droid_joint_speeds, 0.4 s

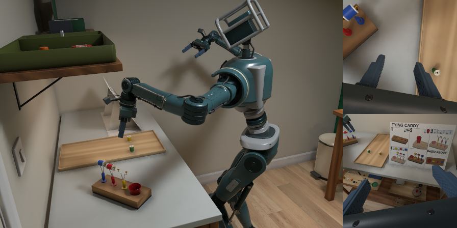R joints 64 78 -32 107 -51 66 -42, 447 -269 1235, 43 80 -42, 90 -41 16, 110. L joints 100 90 -89 102 -100 89 46, 409 531 1035, 24 16 -96, 58 -82 0, 52. Torso joints 401. Base. Camera -316 1412 1536, 45 -82 -36, -88 -46 -4

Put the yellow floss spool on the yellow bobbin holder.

[0.00, 0.00, 0.00, 0.00, 0.00, 0.00, 0.00, 0.00, -0.09, -0.53, -0.01, -0.52, 0.34, 0.26, 0.52, 0.52, 0.000, 0.000, 0.000, 0.000]
